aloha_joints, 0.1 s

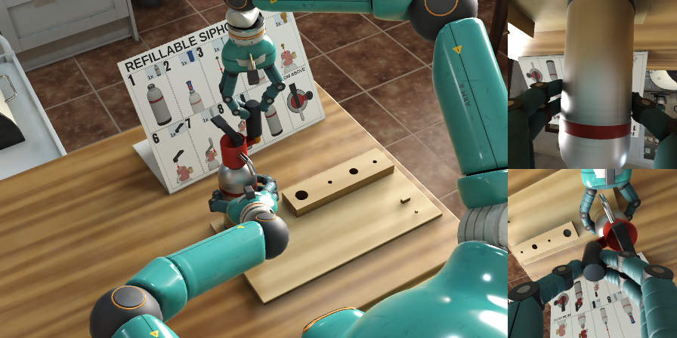R joints 140 62 -125 75 -48 85 154, 529 -276 1144, -1 0 -100, 63 78 -1, 19, tips 0 -18 145, 12 16 146, -12 18 146. L joints 101 13 -93 87 18 -56 7, 537 -232 959, 74 -50 -44, 56 83 -1, 64, tips 0 45 145, 12 -36 147, -12 -36 147. Torso joints 470. Base. Camera -118 390 1916, 50 -50 -71, -75 -66 -6
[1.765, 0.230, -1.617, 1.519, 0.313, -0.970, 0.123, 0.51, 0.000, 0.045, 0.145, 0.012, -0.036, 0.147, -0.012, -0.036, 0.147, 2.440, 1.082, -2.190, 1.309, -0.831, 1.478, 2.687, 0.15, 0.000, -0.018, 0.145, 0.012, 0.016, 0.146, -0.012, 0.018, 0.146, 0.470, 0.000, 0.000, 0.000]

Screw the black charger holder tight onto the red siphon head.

[1.762, 0.232, -1.616, 1.521, 0.311, -0.970, 0.126, 0.39, 0.000, 0.007, 0.135, 0.012, -0.005, 0.138, -0.012, -0.006, 0.139, 2.440, 1.081, -2.188, 1.306, -0.831, 1.482, 2.685, 0.04, 0.000, -0.014, 0.143, 0.012, 0.012, 0.145, -0.012, 0.014, 0.145, 0.470, 0.000, 0.000, 0.000]
